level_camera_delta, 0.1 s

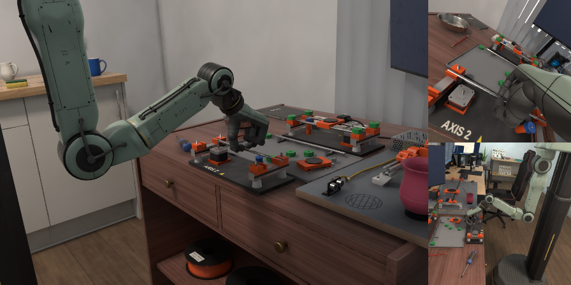R 65 356 1048, -8 99 11, 82 0 58, 0, tips 22 44 128, 25 68 131, 8 54 76, -13 52 67. Base. Camera 412, -2 30 96, 100 6 0

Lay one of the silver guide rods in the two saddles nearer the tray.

R500500500500500500504t500496500i499504500m500500502r500499502 B500500500
